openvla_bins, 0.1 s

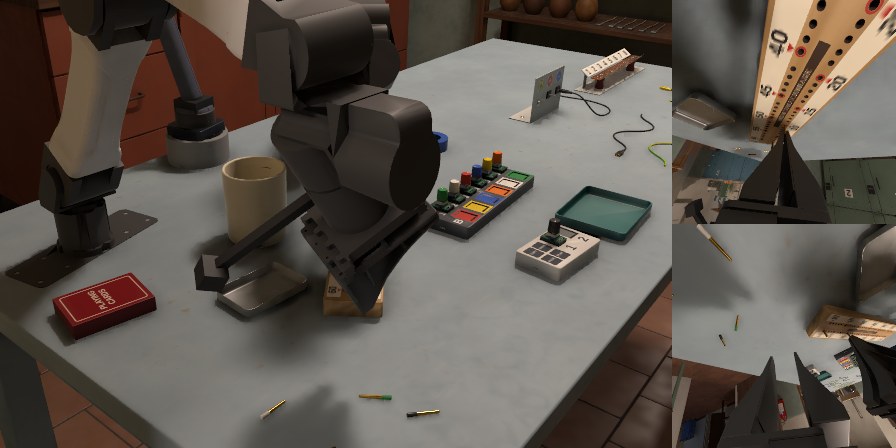R 18 65 652, 39 58 71, -47 -54 70, 26. L 35 21 825, 4 99 -10, 100 -4 4, 3. Camera 441, 0 -89 -46

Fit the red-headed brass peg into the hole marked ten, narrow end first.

126 140 115 116 122 134 88 128 130 129 130 128 128 0
